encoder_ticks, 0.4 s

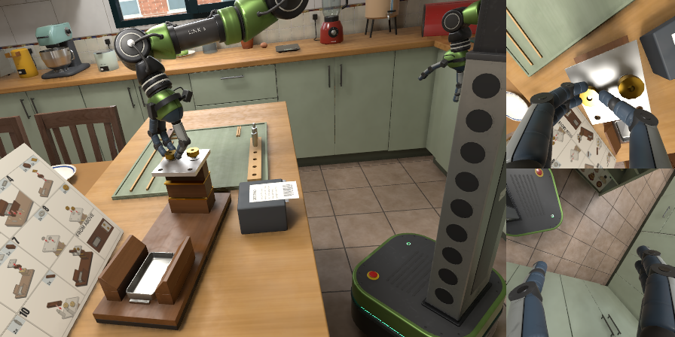R joints 2 -53 126 0 -89 1, 151 -223 954, 42 -2 -91, 91 -4 42, 126, tips 0 -75 146, 12 74 147, -12 74 147. L joints 68 47 38 -26 -104 -57, 285 797 1048, 14 2 -99, -96 -22 -14, 17, tips 0 19 144, 12 -12 145, -12 -18 146. Torso joints 835. Base. Camera -450 1095 1386, 72 -51 -47, -63 -77 -11
2072,1448,3483,2050,1041,2056,126,0,-75,146,12,74,147,-12,74,147,2817,2577,2484,1751,866,1401,17,0,19,144,12,-12,145,-12,-18,146,835,0,0,2048

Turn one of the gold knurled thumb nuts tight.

2076,1448,3483,2049,1041,2052,126,0,-75,146,12,74,147,-12,74,147,2806,2498,2631,1673,1036,991,3,0,-1,135,12,1,140,-12,0,139,835,0,0,2048
